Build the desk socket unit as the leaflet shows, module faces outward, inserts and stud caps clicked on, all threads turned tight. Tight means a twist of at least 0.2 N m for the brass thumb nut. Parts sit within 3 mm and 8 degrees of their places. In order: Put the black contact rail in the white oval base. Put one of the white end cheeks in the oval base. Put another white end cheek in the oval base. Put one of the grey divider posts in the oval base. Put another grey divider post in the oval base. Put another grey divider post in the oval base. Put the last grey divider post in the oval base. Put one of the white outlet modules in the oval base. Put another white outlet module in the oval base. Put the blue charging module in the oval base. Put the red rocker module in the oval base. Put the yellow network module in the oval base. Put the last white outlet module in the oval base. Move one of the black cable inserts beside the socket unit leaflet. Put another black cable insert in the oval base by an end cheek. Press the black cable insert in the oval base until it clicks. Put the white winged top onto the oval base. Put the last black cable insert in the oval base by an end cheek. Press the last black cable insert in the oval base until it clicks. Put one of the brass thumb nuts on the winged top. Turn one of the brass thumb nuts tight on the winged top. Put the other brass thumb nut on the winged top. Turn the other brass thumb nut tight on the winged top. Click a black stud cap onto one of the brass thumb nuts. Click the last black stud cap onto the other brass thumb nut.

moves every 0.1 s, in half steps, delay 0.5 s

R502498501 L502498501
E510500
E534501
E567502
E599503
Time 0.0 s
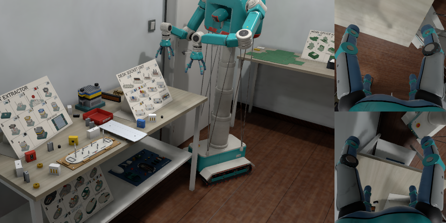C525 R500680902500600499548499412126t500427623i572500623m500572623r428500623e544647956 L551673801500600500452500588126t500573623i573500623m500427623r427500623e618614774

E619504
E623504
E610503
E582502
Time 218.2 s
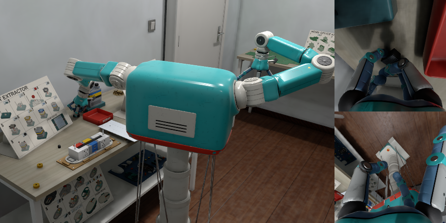C525 R611639645500600500468500405019t500484623i593500611m500516623r404500608e660602594 L373724720468595500595532502000t500482599i514500626m500481587r486500624e391635659

L501466498
L503450492r509500494
L508444484
L514444471r505500497
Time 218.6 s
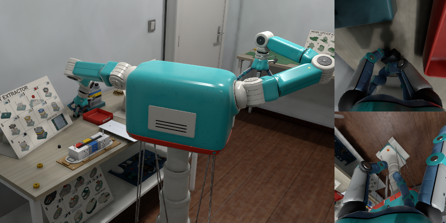C525 R611639645500600500468500405019t500484623i593500611m500516623r404500608e660602594 L373724720468595500595532502000t500482598i514500626m500481587r487500624e391635659

L525446458501502498500
L547450451501504498500
L568456450498504499500
L592468449498508499500
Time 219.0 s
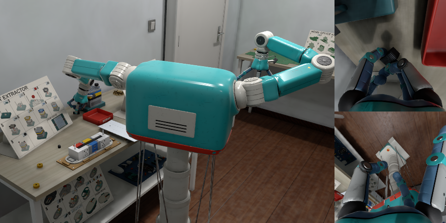C525 R611639645500600500468500405019t500484623i593500611m500516623r404500608e660602594 L373718719468595499595532502000t500482598i517500628m500481587r491500622e390630657

L606476450499512497500
L613480448499512497500
L615480451501512498500
L617486456501512498500
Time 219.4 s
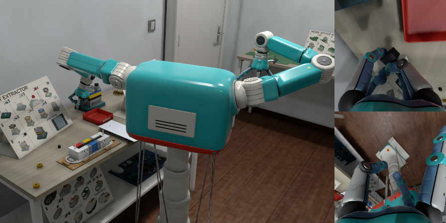C525 R611639645500600500468500405019t500484623i593500611m500516623r404500608e660602594 L379707711468595501595532500000t500482598i517500628m500481587r490500622e386618650

L618494461498512499500
L620504472498514499500
L622514483498514499500
L622526496501512498500e549586572
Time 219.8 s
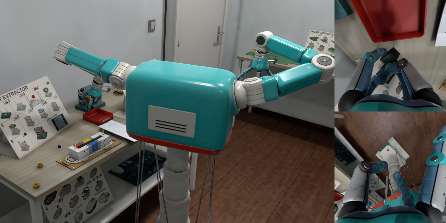C525 R611639645500600500468500405019t500484623i593500611m500516623r404500608e660602594 L401701700469595502595532493000t500482598i517500628m500481587r490500622e385612647

L619534504501512498500e565590574
L618536507500514500500e579586572
L618538507500514500500
L616538509500512500500
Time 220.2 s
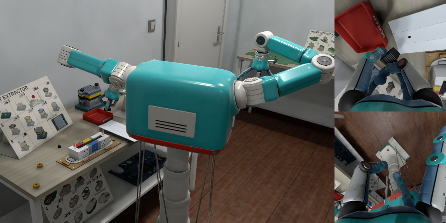C525 R611639645500600500468500405019t500484623i593500611m500516623r404500608e660602594 L426700692469595505594531484000t500482598i517500627m500481587r490500622e387619654

L606540507500510500500
L568546505501508498500
L528548499
L505530498
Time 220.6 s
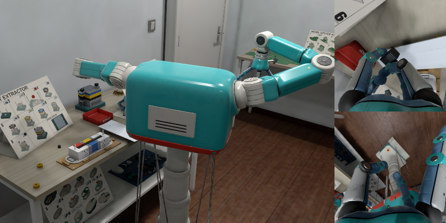C525 R611639645500600500468500405019t500484623i593500611m500516623r404500608e660602594 L453707692470595508592531475000t500482598i517500628m500481587r490500622e401638669

hold
hold
hold
L498498499
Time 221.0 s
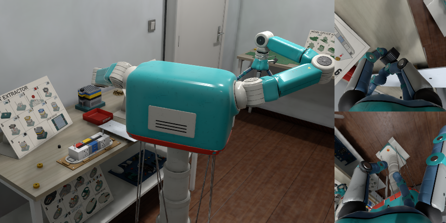C525 R611639645500600500468500405019t500484623i593500611m500516623r404500608e660602594 L474717694471595510589531468000t500482598i517500628m500481587r490500622e419652678

hold
hold
L499498502
hold
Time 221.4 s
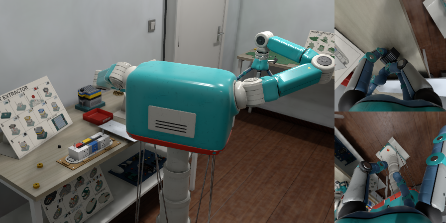C525 R611639645500600500468500405019t500484623i593500611m500516623r404500608e660602594 L475721694471595511589530467000t500482598i517500627m500481587r490500622e420654678

hold
hold
L499502496511500500500
L500506494520500498500
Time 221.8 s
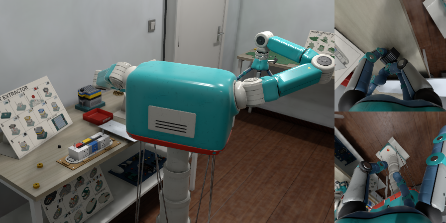C525 R611639645500600500468500405019t500484623i593500611m500516623r404500608e660602594 L475721694472595511589530467000t500482598i517500627m500481587r490500622e420654678

L498508493523500495500
L498508493521500495500
L498506495513500498500
L501500498504500499500
